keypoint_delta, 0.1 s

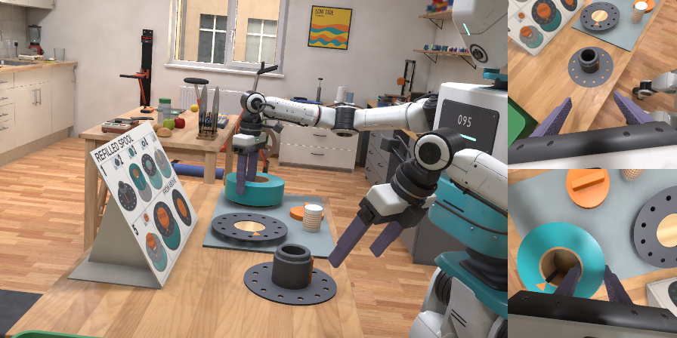R 13 436 1509, 0 100 -1, -45 0 -89, 51. L 223 365 895, -30 87 39, 80 1 60, 102. Camera 500, 2 24 97, 100 -9 0

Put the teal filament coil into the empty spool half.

R500465500495500491504500509 L500500499503499502502501502
